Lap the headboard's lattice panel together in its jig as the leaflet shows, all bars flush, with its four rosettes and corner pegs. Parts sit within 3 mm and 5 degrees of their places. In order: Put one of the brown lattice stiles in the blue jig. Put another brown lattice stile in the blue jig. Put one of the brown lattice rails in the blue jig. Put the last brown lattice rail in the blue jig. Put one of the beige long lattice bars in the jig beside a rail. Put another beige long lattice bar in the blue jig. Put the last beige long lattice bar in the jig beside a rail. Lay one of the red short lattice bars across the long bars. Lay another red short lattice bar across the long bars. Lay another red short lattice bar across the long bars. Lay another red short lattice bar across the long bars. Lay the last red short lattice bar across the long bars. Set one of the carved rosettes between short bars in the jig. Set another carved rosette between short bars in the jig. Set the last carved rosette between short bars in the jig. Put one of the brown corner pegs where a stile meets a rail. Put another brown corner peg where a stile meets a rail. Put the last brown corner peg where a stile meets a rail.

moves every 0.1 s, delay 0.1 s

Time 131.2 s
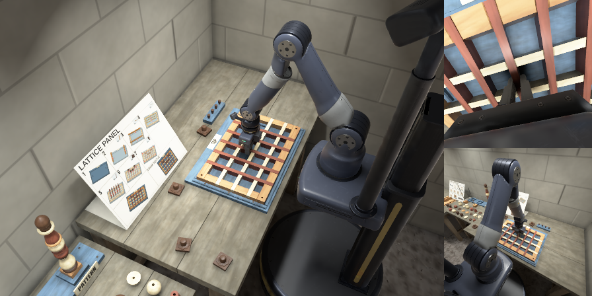C548 R530804523500600500544500590013e557668511

hold
hold
R501496500
R501488500
R500480497
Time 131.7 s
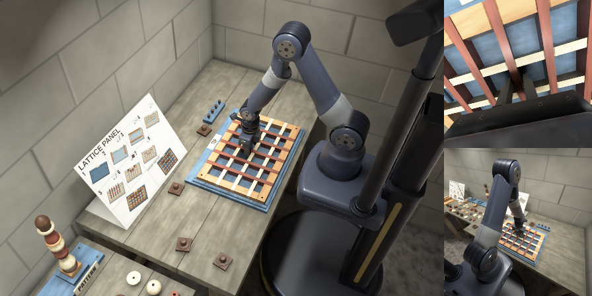C548 R530804523500600500544500590024e557668511

R499473492
R497477481
R494488468500501500500
R491498458500502500516
R489500452
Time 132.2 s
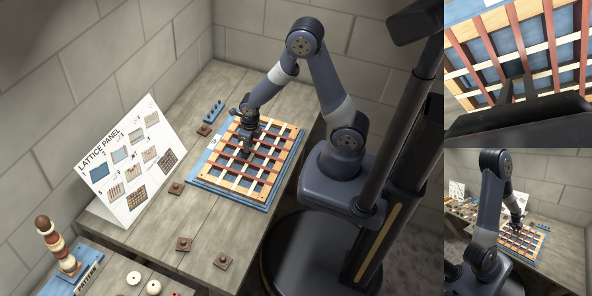C548 R528793512500600500545500590024e564660499

R489501451500501500500
R490501451500502500500
R489501450
R489501450499501501500
R489501450499502500500
